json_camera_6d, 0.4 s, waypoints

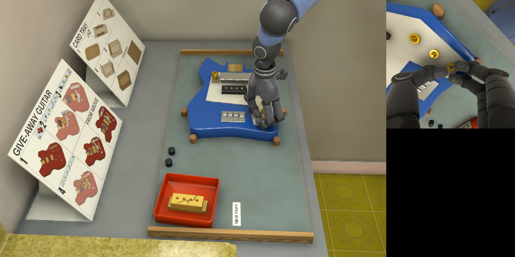R 211 -24 1284, 6 74 67, 49 56 -67, 5, tips 0 -17 158, 15 15 161, -15 6 158. Base. Camera 911, -5 -74 -67
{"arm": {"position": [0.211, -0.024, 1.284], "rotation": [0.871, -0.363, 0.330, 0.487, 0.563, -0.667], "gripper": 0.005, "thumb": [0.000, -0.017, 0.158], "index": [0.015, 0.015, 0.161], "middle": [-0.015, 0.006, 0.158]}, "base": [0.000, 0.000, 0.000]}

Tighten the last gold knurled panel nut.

{"arm": {"position": [0.211, -0.024, 1.285], "rotation": [0.955, -0.236, 0.181, 0.291, 0.624, -0.725], "gripper": 0.010, "thumb": [0.000, -0.020, 0.158], "index": [0.015, 0.018, 0.161], "middle": [-0.015, 0.009, 0.158]}, "base": [0.000, 0.000, 0.000]}
